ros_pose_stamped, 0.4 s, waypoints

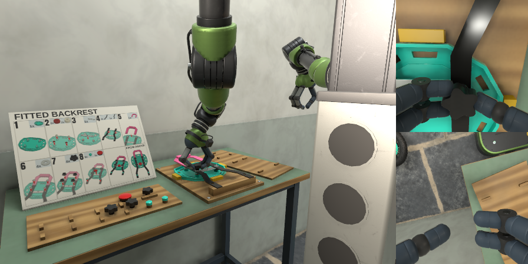R 307 -426 251, 0 0 -100, 15 99 0, 23, tips 0 -20 129, 12 20 131, -12 20 131. L 438 10 44, 0 -1 -100, 7 100 -1, 16, tips 0 18 129, 12 -16 129, -12 -16 129. Base. Camera -286 511 355, 80 -56 -19, -57 -82 0
right_pose: {position: {x: 0.3067, y: -0.4258, z: 0.2512}, orientation: {x: 0.074, y: 0.997, z: -0.002, w: 0.001}}
right_gripper: {position: 0.0235}
right_thumb: {thumb_x: 0.0000, thumb_y: -0.0204, thumb_z: 0.1291}
right_index: {index_x: 0.0115, index_y: 0.0201, index_z: 0.1309}
right_middle: {middle_x: -0.0115, middle_y: 0.0201, middle_z: 0.1308}
left_pose: {position: {x: 0.4380, y: 0.0101, z: 0.0443}, orientation: {x: -0.034, y: -0.999, z: 0.005, w: 0.000}}
left_gripper: {position: 0.0164}
left_thumb: {thumb_x: 0.0000, thumb_y: 0.0175, thumb_z: 0.1287}
left_index: {index_x: 0.0115, index_y: -0.0160, index_z: 0.1292}
left_middle: {middle_x: -0.0115, middle_y: -0.0160, middle_z: 0.1289}
base: {forward: 0.0000, left: 0.0000, turn_left: 0.000}

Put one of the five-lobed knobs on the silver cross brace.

right_pose: {position: {x: 0.3071, y: -0.4260, z: 0.2511}, orientation: {x: 0.074, y: 0.997, z: -0.002, w: 0.001}}
right_gripper: {position: 0.0231}
right_thumb: {thumb_x: 0.0000, thumb_y: -0.0203, thumb_z: 0.1290}
right_index: {index_x: 0.0115, index_y: 0.0194, index_z: 0.1309}
right_middle: {middle_x: -0.0115, middle_y: 0.0194, middle_z: 0.1308}
left_pose: {position: {x: 0.4394, y: 0.0094, z: 0.0426}, orientation: {x: -0.544, y: -0.839, z: 0.000, w: 0.001}}
left_gripper: {position: 0.0016}
left_thumb: {thumb_x: 0.0000, thumb_y: 0.0087, thumb_z: 0.1250}
left_index: {index_x: 0.0115, index_y: -0.0087, index_z: 0.1259}
left_middle: {middle_x: -0.0115, middle_y: -0.0097, middle_z: 0.1265}
base: {forward: 0.0000, left: 0.0001, turn_left: 0.000}
